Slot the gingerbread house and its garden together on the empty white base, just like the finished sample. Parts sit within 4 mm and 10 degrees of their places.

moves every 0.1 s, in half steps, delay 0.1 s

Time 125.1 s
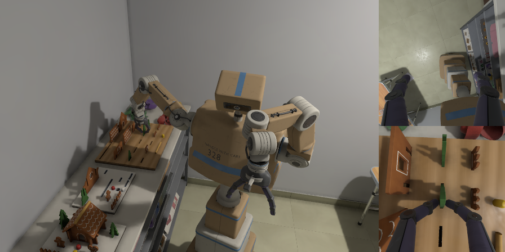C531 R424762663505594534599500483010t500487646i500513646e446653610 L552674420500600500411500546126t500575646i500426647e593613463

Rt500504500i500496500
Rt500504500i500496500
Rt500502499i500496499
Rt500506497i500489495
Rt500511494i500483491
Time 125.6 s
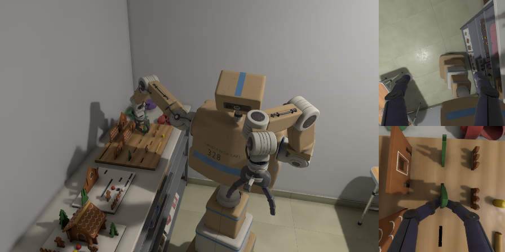C531 R424762663505594534599500483004t500490646i500511647e446653610 L552674420500600500411500546126t500575646i500426647e593613463

Rt500512494i500482491
R502488499t500512494i500482491
R504470499
R501454489500494500500
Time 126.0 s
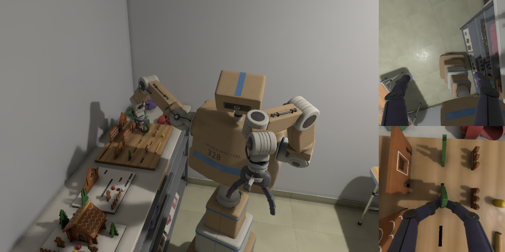C531 R424762663505594534599500483001t500491645i500509646e446652610 L552674420500600500411500546126t500575646i500426647e593613463

R494448470500486500500
R485450444500480500500
R479456421500476500500
R476462409500476500500
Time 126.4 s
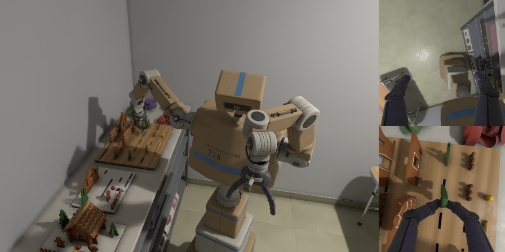C531 R422751656502594535600501493001t500491645i500509646e448641605 L552674420500600500411500546126t500575646i500426647e593613463

R472468404500474500500
R472474402499472498500
R473476399498472499500
R474476401498474501500e501476471
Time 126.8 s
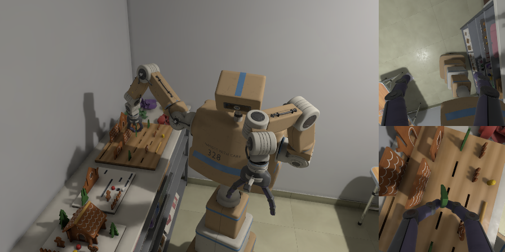C531 R416744635495593536599500513001t500492645i500509646e447631595 L552674420500600500411500546126t500575646i500426647e593613463

R473476399500474500500
R471476400500472500500
R473476399498472501500
R474476401498474501500
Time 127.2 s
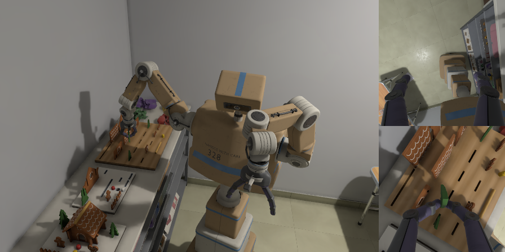C531 R409739612488593534594500534001t500492645i500509646e447626587 L552674420500600500411500546126t500575646i500426647e593613463

R474478403499474498500e490494470
R472478402499474498500e489506490
R472476402500474500500e485518506
R471476400498472501500e475526509
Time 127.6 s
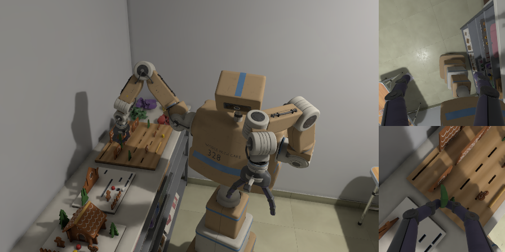C531 R403735590482593531585499552001t500492645i500509646e446624582 L552674420500600500411500546126t500575646i500426647e593613463

R472476402498472501500e471524491
R471476400500472500500e470512465
R473476399500474500500
R473476398500472500500e474506447
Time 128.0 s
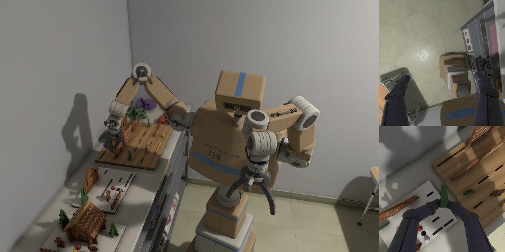C531 R396730568476593527572499569001t500492645i500509646e440628579 L552674420500600500411500546126t500575646i500426647e593613463

R474476401500472500500e475512451
R474476403498474501500e481508445
R472476402499472502500e482510441
R472478402501472502500e478516442
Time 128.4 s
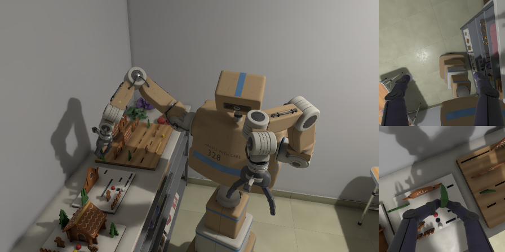C531 R390725545472593522557498582001t500492645i500509646e436629567 L551674420500600500411500546126t500575646i500426647e593613463

R473482399500472500500e479520437
R472494402498472501500e483526434
R472508402498472501500e482536430
R477526415498474501500e482540439
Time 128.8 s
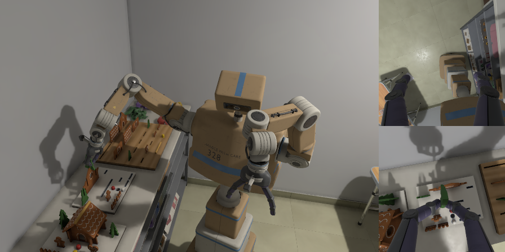C531 R383723522468593516538497592001t500492645i500509646e432633553 L552674420500600500411500546126t500575646i500426647e593613463

R484546440499478502500e483538453
R490552463499482502500
R498544484499486502500
R501526498499490502500
